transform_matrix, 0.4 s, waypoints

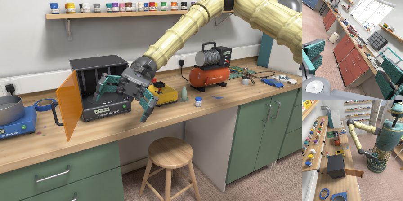R 608 3 1080, -15 99 -7, 89 16 42, 112. Camera 400 377 1278, 31 -86 -41, -94 -33 -2
matrix: -0.422 0.895 -0.146 0.608 0.001 0.162 0.987 0.003 0.907 0.416 -0.069 1.080; gripper: 0.112

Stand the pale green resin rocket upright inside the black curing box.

matrix: -0.463 0.882 -0.091 0.604 -0.007 0.099 0.995 -0.025 0.886 0.462 -0.039 1.074; gripper: 0.105
